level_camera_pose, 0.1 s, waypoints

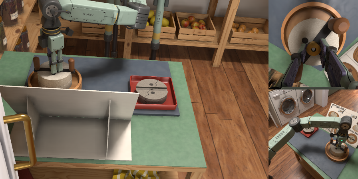R -238 766 1036, 0 100 0, 63 0 -77, 31. Camera 886, 6 64 77, 100 -10 0
R440692509500600500563500423031

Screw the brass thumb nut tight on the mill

R441692509500600500564500423020
